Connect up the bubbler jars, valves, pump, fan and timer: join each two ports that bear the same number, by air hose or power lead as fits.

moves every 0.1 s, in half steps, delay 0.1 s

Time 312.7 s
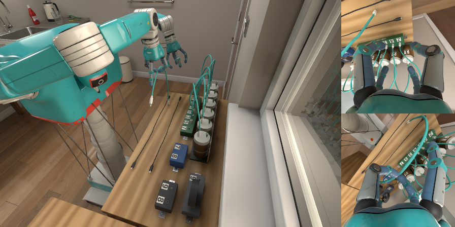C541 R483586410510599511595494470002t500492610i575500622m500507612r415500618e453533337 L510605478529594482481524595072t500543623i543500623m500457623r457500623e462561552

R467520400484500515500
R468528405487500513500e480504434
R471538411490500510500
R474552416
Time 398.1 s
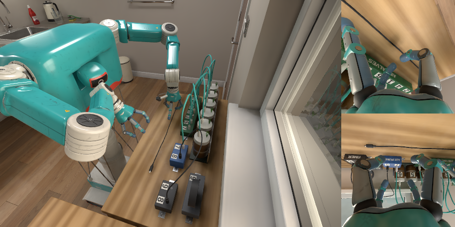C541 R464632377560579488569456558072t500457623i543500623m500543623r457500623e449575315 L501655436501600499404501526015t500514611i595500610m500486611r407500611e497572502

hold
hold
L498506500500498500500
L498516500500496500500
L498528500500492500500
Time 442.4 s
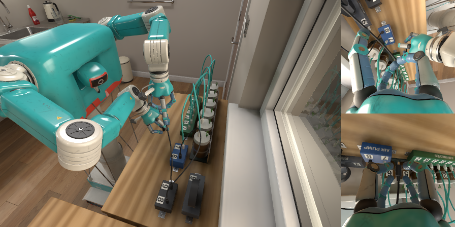C541 R489634380557582500561457567031t500478623i521500623m500523623r478500623e446576311 L492599369502600496401501483000t500506611i575500622m500494611r424500622e485542442

Rt500505500i494500500m500496500r506500500
Rt500505500i494500499m500496500r506500499
Rt500505500i494500499m500496500r506500499
Rt500505500i494500500m500496500r505500500
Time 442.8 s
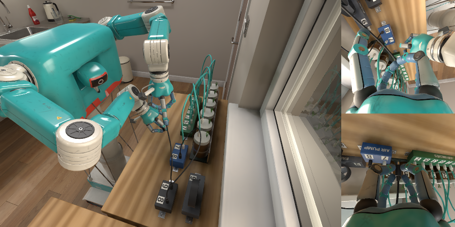C541 R489634380557582500561457567020t500485623i514500623m500519623r485500623e446576311 L492599369502600496401501483000t500506611i575500622m500494611r424500622e485542442

Rt500505500m500496500r504500500
Rt500505500i500500499m500495500r499500500
Rt500500499i501500499m500495500r500500499
Rt500501499i497500499m500499499r503500499
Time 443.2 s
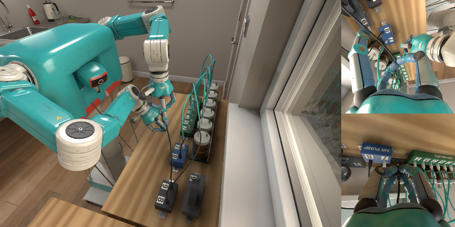C541 R489634380557582500561457567012t500490624i512500623m500515623r486500624e446576311 L492599369502600496401501483000t500506611i575500622m500494611r424500622e485542442

Rt500509495i485500493m500488493r515500493
Rt500518490i475500484m500478485r525500485
Rt500522486i469500477m500471479r530500478
Rt500520486m500472480
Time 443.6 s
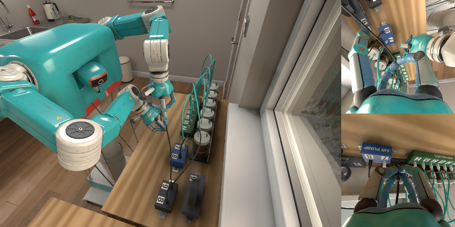C541 R489634380557582500561457567007t500492622i509500622m500513622r489500623e446576311 L492599369502600496401501483000t500506611i575500622m500494611r424500622e485542442

Ri471500478
Ri472500478
Lt500493495
Lt500498497i506500498m500505495r495500497
Lt500507499i512500494m500495499r487500493
Lt500513500i515500491m500488500r483500490
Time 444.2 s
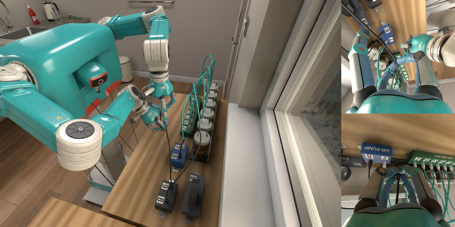C541 R489634380557582500561457567007t500493622i508500622m500513622r489500623e446576311 L492599369502600496401501483000t500506611i579500620m500494610r422500621e485542442

Lt500513501i514500490m500486501r487500491
Lt500508501i510500492r492500494
Li507500495m500495501r495500495
hold
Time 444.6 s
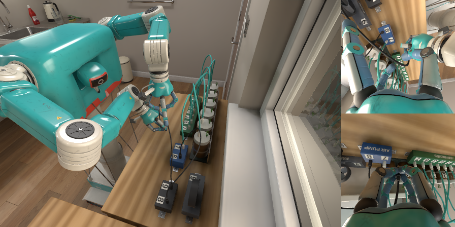C541 R489634380557582500561457567007t500493622i508500622m500513622r489500623e446576311 L492599369502600496401501483025t500520611i594500610m500481611r406500611e485542442

Lr498500498
Rt500518487r530500477 L500496502
L501496506t500499500i501500499
R498496498500500502500 L504492519
